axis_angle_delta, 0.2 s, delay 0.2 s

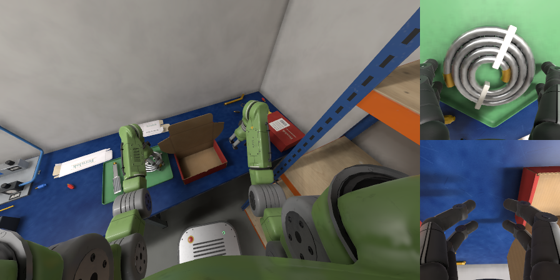R 500 -238 147, 13 3 -99, -24 97 0, 39, tips 18 -28 147, 18 28 147, -18 27 147, -18 -28 147. L 544 270 22, -1 1 -100, 61 79 0, 126, tips 18 81 143, 18 -82 143, -18 -83 141, -18 82 142. Base. Head -10 54. Camera 106 -12 759, 58 -10 -81, -17 -99 0

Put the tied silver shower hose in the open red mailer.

right position: 0.0 0.0 0.0; gripper: 4.0; thumb: 0.0 0.0 0.0; index: 0.0 0.0 0.0; middle: 0.0 0.0 0.0; ring: 0.0 0.0 0.0
left position: 0.0 0.0 -0.8; rotation: -0.07 -0.99 -0.14 0.5; thumb: 0.0 -0.5 0.2; index: 0.0 0.8 0.4; middle: 0.0 0.8 0.3; ring: 0.0 -1.6 0.5
base: 0.0 0.0 0.0
